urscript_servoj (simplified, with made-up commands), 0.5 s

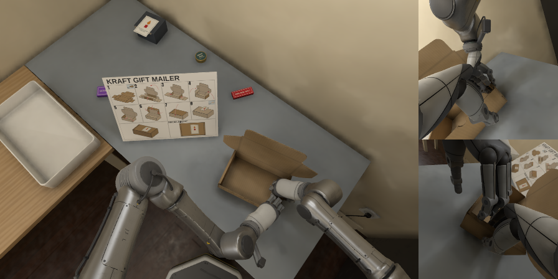R joints 59 36 -76 86 84 -50 -33, 627 -66 35, 0 -14 -99, 3 99 -14, 5, tips 17 42 132, 25 62 134, 7 63 133, -11 63 129. L joints 67 31 -112 112 -7 -69 115, 541 -36 79, 27 -11 -96, -89 36 -29, 70, tips 12 -8 134, 24 -96 135, 6 -93 136, -12 -94 131. Torso joints 836. Base. Camera 394 119 1026, 32 16 -93, 42 -91 -2
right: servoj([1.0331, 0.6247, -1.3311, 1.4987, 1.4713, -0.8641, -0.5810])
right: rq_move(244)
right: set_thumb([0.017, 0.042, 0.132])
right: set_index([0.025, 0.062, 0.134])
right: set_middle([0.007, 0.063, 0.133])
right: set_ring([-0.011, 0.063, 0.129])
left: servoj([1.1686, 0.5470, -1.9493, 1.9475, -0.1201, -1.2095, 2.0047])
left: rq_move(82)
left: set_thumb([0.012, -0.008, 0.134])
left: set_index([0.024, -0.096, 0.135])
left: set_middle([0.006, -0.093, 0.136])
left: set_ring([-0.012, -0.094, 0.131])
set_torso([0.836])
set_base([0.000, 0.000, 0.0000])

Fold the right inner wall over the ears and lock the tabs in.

right: servoj([1.0299, 0.6093, -1.3299, 1.4709, 1.4833, -0.8644, -0.6005])
right: rq_move(255)
right: set_thumb([0.008, 0.065, 0.121])
right: set_index([0.023, 0.050, 0.129])
right: set_middle([0.007, 0.057, 0.131])
right: set_ring([-0.011, 0.062, 0.129])
left: servoj([1.1461, 0.5326, -1.9677, 1.8788, -0.1183, -1.1556, 2.0160])
left: rq_move(107)
left: set_thumb([0.012, -0.008, 0.133])
left: set_index([0.025, -0.090, 0.136])
left: set_ring([-0.012, -0.093, 0.131])
set_torso([0.834])
set_base([0.000, 0.000, 0.0001])
